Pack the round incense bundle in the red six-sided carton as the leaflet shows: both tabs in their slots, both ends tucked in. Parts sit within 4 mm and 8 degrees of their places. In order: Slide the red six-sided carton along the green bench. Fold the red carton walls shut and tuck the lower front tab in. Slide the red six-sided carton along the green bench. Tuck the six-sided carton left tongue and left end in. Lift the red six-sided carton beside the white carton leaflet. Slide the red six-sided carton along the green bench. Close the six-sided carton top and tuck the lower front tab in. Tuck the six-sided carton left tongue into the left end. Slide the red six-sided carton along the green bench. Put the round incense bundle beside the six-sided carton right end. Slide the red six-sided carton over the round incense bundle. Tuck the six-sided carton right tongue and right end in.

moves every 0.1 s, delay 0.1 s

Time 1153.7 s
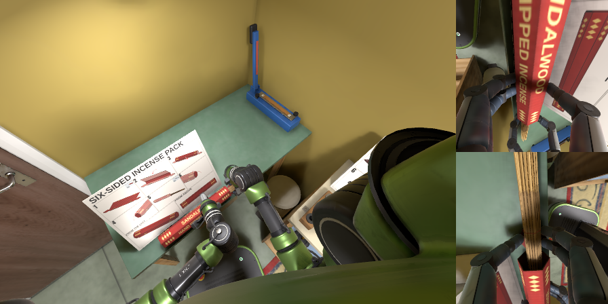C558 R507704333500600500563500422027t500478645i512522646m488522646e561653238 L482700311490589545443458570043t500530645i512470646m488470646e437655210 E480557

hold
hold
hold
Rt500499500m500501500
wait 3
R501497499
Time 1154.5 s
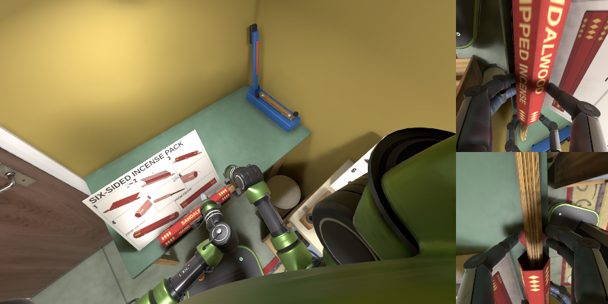C558 R507704333500600500563500422044t500469645i512530647m488530647e561653238 L482700311490589545443458570043t500530645i512470646m488470646e437655210 E480557

R502489499
R508479504499500500500
R518471511498500501500
R530472518495500505500
R541480523491500510500
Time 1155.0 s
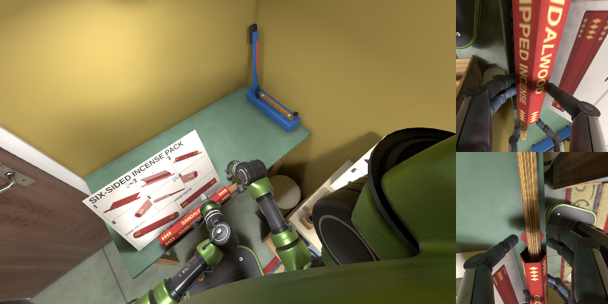C558 R510697336499600499563500422044t500469645i512530646m488530647e559654239 L482700311490589545443458570043t500530645i512470646m488470646e437655210 E480557

R547489524487500515500
R549494524485500517500
R549497523484499518500
R549499523483499518500
R551500523483499518500
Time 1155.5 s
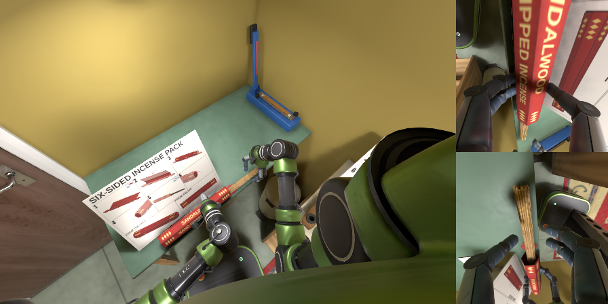C558 R528693345478595480564499423044t500469645i512530646m488530647e550656251 L482700311490589545443458570043t500530645i512470646m488470646e437655210 E480557

R552501524484500518500
R548509523486500515500
R540521521491500510500
R526529514495500505500
R511530505
